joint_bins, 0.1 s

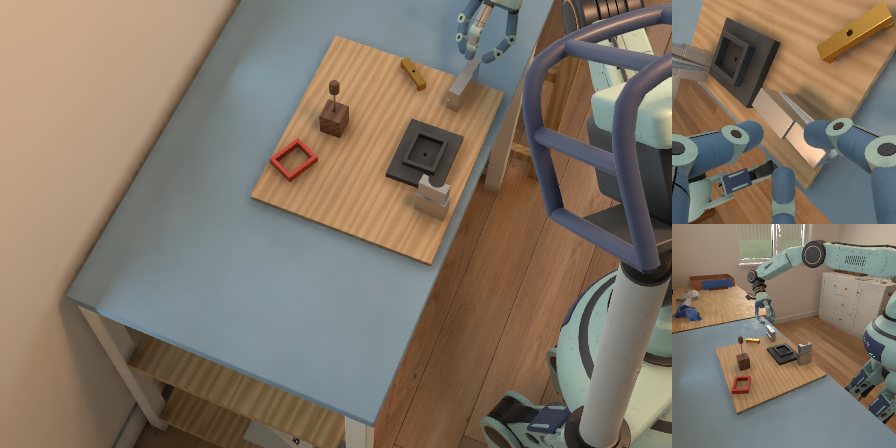R joints 31 71 41 32 100 35, 517 -193 879, -22 68 -70, 20 -67 -71, 33, tips 0 -25 146, 21 12 147, -22 12 146. Torso joints 286. Base. Camera -162 729 2392, 35 -30 -89, -68 -74 -2

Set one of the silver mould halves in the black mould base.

128 130 127 128 127 128 60 128 128 128 128 128 128 128 128 128 128 128 128 128
